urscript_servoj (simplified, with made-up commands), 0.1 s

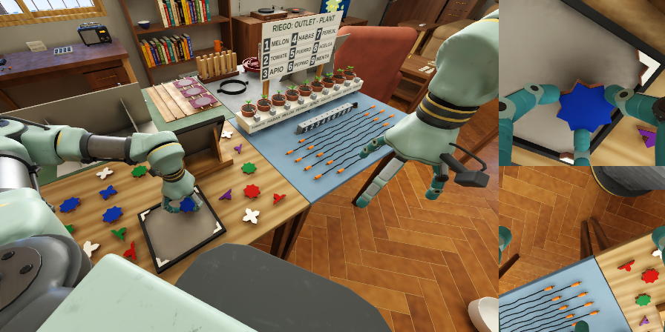R joints 102 33 -80 111 -120 127 125, 434 -128 287, 0 0 -100, 0 100 0, 142, tips 0 -82 147, 71 41 147, -71 41 147. L joints 78 75 -99 132 -134 93 58, 328 349 54, 0 1 -100, 89 45 0, 50, tips 0 33 146, 29 -17 146, -28 -17 146. Torso joints 366. Base. Head 23 47. Camera 99 32 600, 62 26 -74, 39 -92 0
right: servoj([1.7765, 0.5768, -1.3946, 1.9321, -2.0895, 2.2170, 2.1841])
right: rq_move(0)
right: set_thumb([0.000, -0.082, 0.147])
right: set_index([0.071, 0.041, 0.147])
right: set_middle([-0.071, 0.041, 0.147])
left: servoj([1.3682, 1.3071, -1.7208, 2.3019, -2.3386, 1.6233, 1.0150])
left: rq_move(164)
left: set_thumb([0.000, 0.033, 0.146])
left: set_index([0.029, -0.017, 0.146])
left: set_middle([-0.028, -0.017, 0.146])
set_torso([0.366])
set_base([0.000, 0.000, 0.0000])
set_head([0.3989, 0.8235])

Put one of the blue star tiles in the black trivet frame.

right: servoj([1.7762, 0.5762, -1.3934, 1.9346, -2.0897, 2.2171, 2.1870])
left: servoj([1.3625, 1.2279, -1.7369, 2.3199, -2.3630, 1.6185, 1.1340])
left: rq_move(191)
left: set_thumb([0.000, 0.026, 0.144])
left: set_index([0.018, -0.010, 0.143])
left: set_middle([-0.018, -0.010, 0.143])
set_base([0.000, 0.000, -0.0003])
